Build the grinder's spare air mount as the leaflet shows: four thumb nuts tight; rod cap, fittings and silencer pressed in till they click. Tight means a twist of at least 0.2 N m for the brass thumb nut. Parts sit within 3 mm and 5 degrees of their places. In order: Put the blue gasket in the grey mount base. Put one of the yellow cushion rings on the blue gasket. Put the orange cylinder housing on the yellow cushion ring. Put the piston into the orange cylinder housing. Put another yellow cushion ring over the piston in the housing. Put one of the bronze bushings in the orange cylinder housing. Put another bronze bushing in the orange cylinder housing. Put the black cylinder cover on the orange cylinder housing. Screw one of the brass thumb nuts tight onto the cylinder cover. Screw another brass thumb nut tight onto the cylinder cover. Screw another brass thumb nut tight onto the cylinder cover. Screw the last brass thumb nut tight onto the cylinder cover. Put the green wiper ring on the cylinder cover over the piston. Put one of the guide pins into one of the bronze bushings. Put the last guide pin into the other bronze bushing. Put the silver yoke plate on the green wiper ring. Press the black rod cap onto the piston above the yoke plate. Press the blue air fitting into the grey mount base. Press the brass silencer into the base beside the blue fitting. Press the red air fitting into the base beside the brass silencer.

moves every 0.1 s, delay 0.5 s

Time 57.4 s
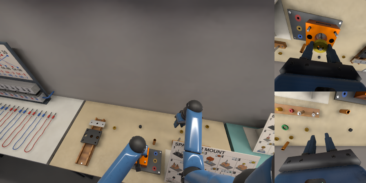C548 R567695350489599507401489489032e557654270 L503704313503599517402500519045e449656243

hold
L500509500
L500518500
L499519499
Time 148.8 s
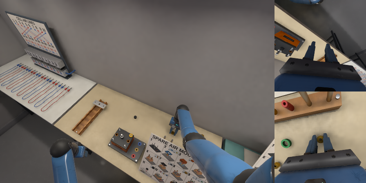C548 R568734354486595474412500548024e563640301 L423694307501598518400501501034e451655223

R453479501496494502500
R453480500497494502500
R453480499498493502500
R454479498499494502500
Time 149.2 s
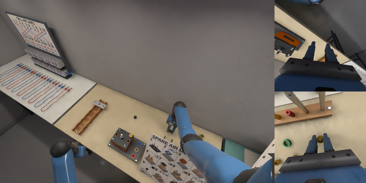C548 R560727355486594469411501545024e559641300 L423694307501598518400501501034e451655224

R454479496500494502500
R454480495501494502500
R453480494501494501500
R454480492502494501500
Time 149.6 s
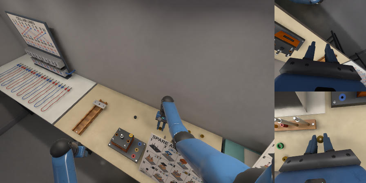C548 R540718356487592462406502535024e550640302 L424694306501598518400501501034e451655223

R454481490503494501500
R455483489503494500500
R455483487503494500500
R455484486503494500500
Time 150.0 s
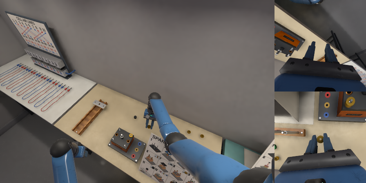C548 R519709355489591461403499526024e542640301 L423694307501598518400501501034e451655223

R454487484503494500500
R455489482503494500500
R455493479503494499500
R457499478503494499500
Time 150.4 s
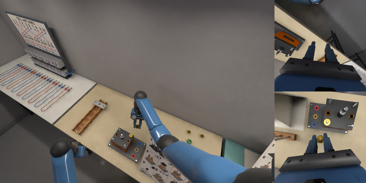C548 R498701351492593464401498517024e533640298 L423694307501598518400501501034e451655223

R464509479502495499500
R474517482501496499500
R486520490500497500500
R495518497
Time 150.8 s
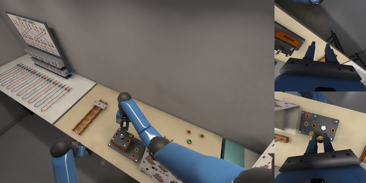C548 R478695343496595468400498507024e523639295 L423694307501598518400501501034e451655223

R500510500
R501503500
hold
hold
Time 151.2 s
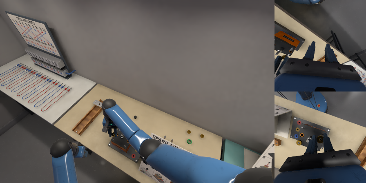C548 R462699334501596471400501499024e515636292 L424694307501598518400501501034e451655224

hold
R501501500
R501503500
R501505500
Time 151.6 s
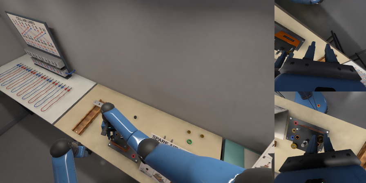C548 R461704334501596471400500498024e513636292 L423694306501598518400501501034e451655223

R500505500
R500504499
R500504500
R500505500
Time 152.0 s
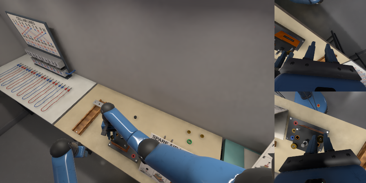C548 R461704334501596471400500498024e514636292 L424694307501598518400501501034e451655223

R500504500
R500504500
R500505500
R500504500
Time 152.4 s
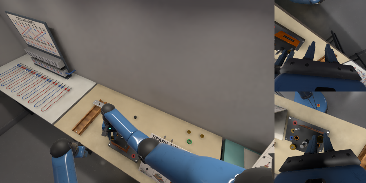C548 R461706333501596471400500498024e513635293 L423694307501598518400501501034e451655223

R500503501
R500503501
R500500500
hold
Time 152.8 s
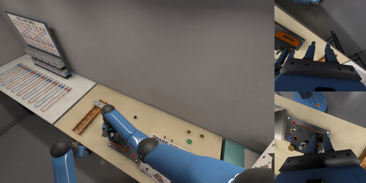C548 R461708333501596471400500498024e513635293 L424694307501598518400501501034e451655223

hold
hold
hold
hold
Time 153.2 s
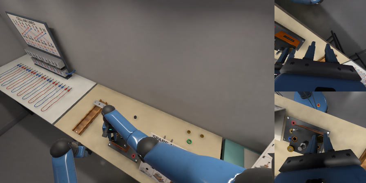C547 R461709334501596470400500498024e512634294 L423694307501598518400501501034e451655224

R500500501500500500515
R500500501500500500511
hold
hold
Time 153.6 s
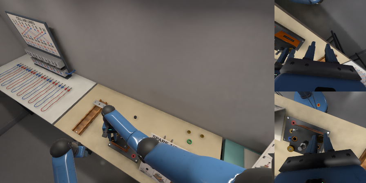C548 R461709333501596471400500498024e513635293 L423694307501598518400501501034e451655223

hold
R500500500504500500500
R500501501508500500500
R501502500509500501500
R500501501510500501500
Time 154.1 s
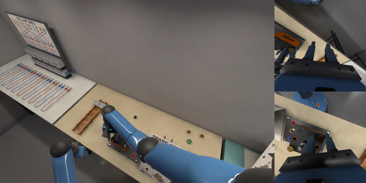C548 R461709334501596471400500498035e513635293 L423694307501598518400501501034e451655224

R500501502510500500500
R500501502510500500500
R500502502510500500500
R500502501509499500500
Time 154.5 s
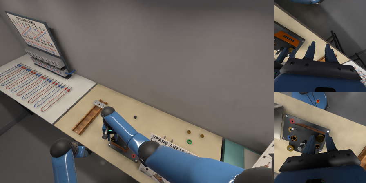C548 R461710334501598478400500498035e514637290 L424694306501598518400501501034e451655223

R500501500505493501500
R500500500502484501500
R500499500500470500500
R500499500500457500500
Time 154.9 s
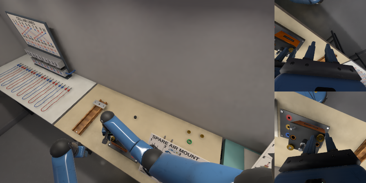C548 R461710335500600493400500498035e517642284 L423694307501598518400501501034e451655223

R500500501500452500500
R500500500500451500500
R500499500500450500500
R500500499500450500500
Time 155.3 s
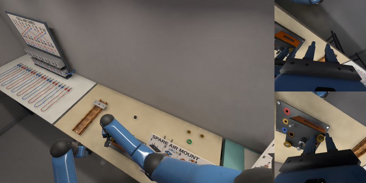C548 R461711335500600500402500480035e519644281 L423694307501598518400501501034e451655224

R500500500500451500500
R500500500500451500500
R500500500500450500500
R501500500500450500500
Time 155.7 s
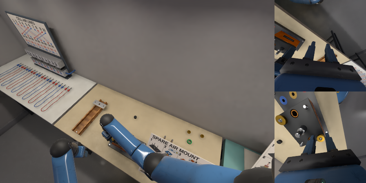C548 R461710335500600500441500419035e519644281 L424694307501598518400501501034e451655223

R500499500501451500500
R500500500501451500500
R500500499500451500500
R500500500500451500500
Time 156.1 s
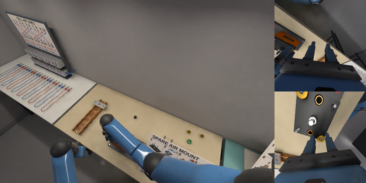C548 R461711335500600499513499401035e519644281 L423694307501598518400501501034e451655223

R500499500500450500500
R500499500500450500500
R500500500500451500500
R500500500500453500482
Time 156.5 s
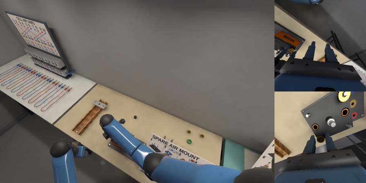C548 R461711335500600500578500437035e519644281 L423694307501598518400501501034e451655223

R500500500500463500500
R500499500500477500500
R500499500500496500500
R501500500500513500500
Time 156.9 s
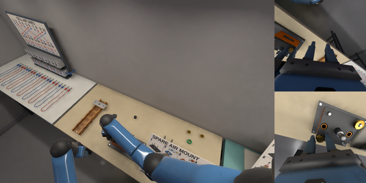C548 R461710335500600500600500508035e519644281 L423694307501598518400501501034e451655223

R501500500500531500500
R501500500500545500500
R501500500500550500490
R501500500500551500500
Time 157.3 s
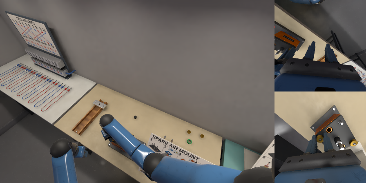C548 R461711335500600500585500552024e519644281 L424694307501598518400501501034e451655223

R500500500500552500500
R500500500500552500500
R500500500500551500500
R500500500500551500500
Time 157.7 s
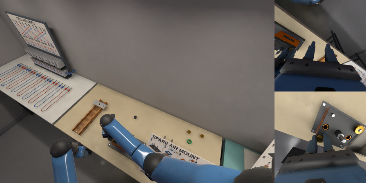C548 R461711335500600500600500502024e519644281 L424694307501598518400501501034e451655223

R500500501500551500500
R499500501500551500500
R499500501500552500500
R499500501500552500500
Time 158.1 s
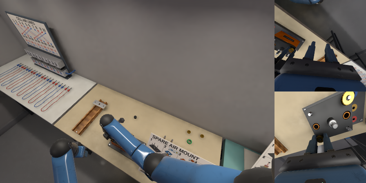C548 R461711335500600500572500430024e519644281 L423694307501598518400501501034e451655224

R499500501500551500500
R499500502500551500500
R499500502500552500500
R499500502500552500500
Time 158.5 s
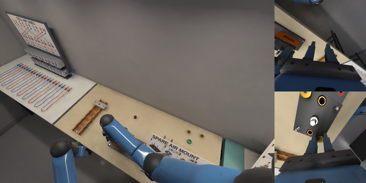C548 R461711335500600500502500400024e519644281 L423694307501598518400501501034e451655224

R499500502500551500500
R500500503501551500500
R500500503501552500500
R500500503501552500500
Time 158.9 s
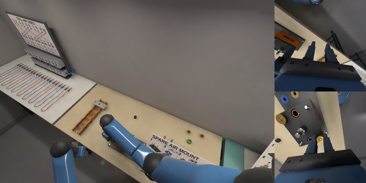C548 R461711335500600500430500429024e519644281 L423694307501598518400501501034e451655224

R500500503501551500500
R501500503501551500500
R501500503501551500500
R501500503501552500500
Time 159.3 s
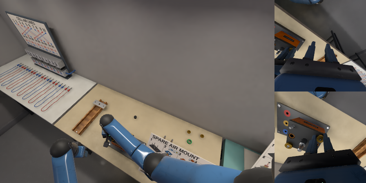C548 R461711335500600499400500499024e519644281 L423694307501598518400501501034e451655224

R501500502501552500500
R501500502500551499500
R502500502500551499500
R502500502501550500514
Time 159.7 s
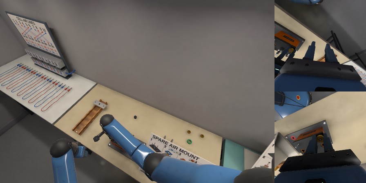C548 R461711335499600499429500570024e519644281 L424694307501598518400501501034e451655224

R502500501501539500511
R502500501500524499500
R502500501500511499500
hold
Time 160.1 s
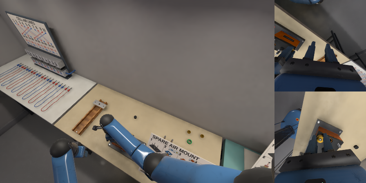C548 R461711335500600500500500600024e519644281 L424694307501598518400501501034e451655224

hold
R499500500500500500500
hold
hold
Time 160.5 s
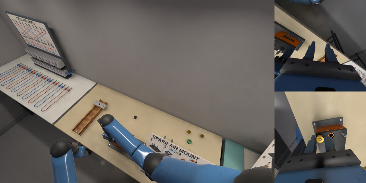C548 R461711335500600500548500588034e519644281 L424694307501598518400501501034e451655223

hold
R501499500500492500500
R501499499500481500500
R500500499500467500500
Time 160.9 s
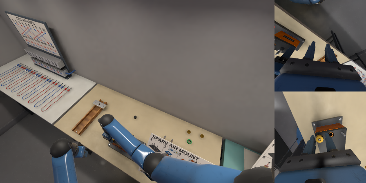C548 R461711335500600500549500587035e519644281 L423694307501598518400501501034e451655223

R500500500500455500500
R500500500500450500500
R500500500500449500500
R500500500500449500500
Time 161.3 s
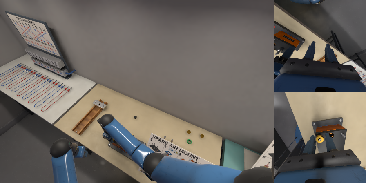C548 R461711335500600500541500591035e519644281 L423694307501598518400501501034e451655223

R500499500500449500500
R500499500500448500500
R500500500500448500500
R500500500500449500500
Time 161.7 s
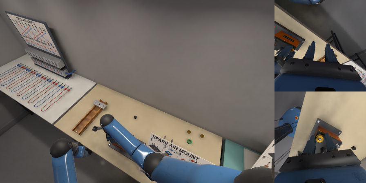C548 R461711335500600500474500597035e519644281 L424694307501598518400501501034e451655223

R500500500500449500500
R500500500500449500500
R500500499500449500500
R500499499500448500500
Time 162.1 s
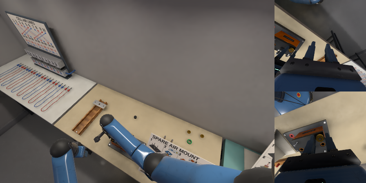C548 R461711335500600500413500549035e519644281 L423694307501598518400501501034e451655223

R500499500500448500500
R500500500500449500500
R500500500500449500500
R500500500500449499500
